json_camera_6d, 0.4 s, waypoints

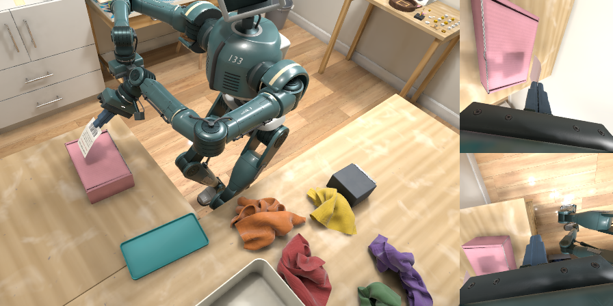R -373 -242 1214, -13 65 75, 73 -45 52, 0. L -416 -93 1037, -74 62 25, -48 -22 -85, 0. Base. Camera 985, 10 -64 -76
{"right": {"position": [-0.373, -0.242, 1.214], "rotation": [-0.673, -0.612, 0.416, 0.728, -0.449, 0.517], "gripper": 0.000}, "left": {"position": [-0.416, -0.093, 1.037], "rotation": [0.473, 0.750, -0.461, -0.479, -0.221, -0.850], "gripper": 0.000}, "base": [0.000, 0.000, 0.000]}

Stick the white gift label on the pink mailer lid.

{"right": {"position": [-0.496, -0.225, 1.199], "rotation": [-0.593, -0.658, 0.464, 0.797, -0.398, 0.455], "gripper": 0.000}, "left": {"position": [-0.433, -0.071, 1.057], "rotation": [0.473, 0.751, -0.461, -0.479, -0.221, -0.850], "gripper": 0.000}, "base": [0.000, 0.000, 0.000]}
